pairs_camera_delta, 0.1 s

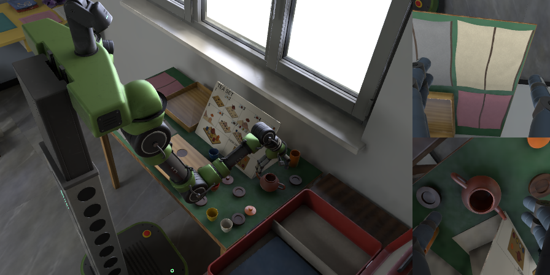R 288 138 1611, -1 73 68, -97 16 -18, 110, tips 0 -64 145, 12 63 146, -12 63 146. L -520 -294 1925, 0 73 69, -65 -52 55, 126, tips 0 75 145, 12 -74 147, -12 -74 147. Base. Camera 1338, 0 -73 -69

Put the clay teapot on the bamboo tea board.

R: position x=-2 y=+34 z=+36 rotation rx=+0.1 ry=+0.0 rz=-0.2 grip=-2 thumb thumb_x=+0 thumb_y=+1 thumb_z=+0 index index_x=+0 index_y=-1 index_z=+0 middle middle_x=+0 middle_y=-1 middle_z=+0 | L: position x=+0 y=+0 z=+0 rotation rx=+0.1 ry=+0.0 rz=+0.0 | base forward=+0 left=+0 turn_left=+0.0
